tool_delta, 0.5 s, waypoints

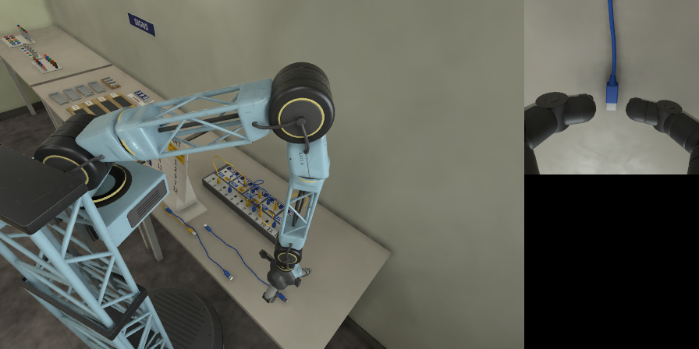R 126 1002 465, 1 100 -1, 69 0 72, 27, tips 0 -27 158, 30 121 160, 0 24 160, -30 125 157. Base. Camera 1050, 4 69 73, 100 -6 0

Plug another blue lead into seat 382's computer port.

R495503547501500500499t500500500i500505496m500500500r500500500
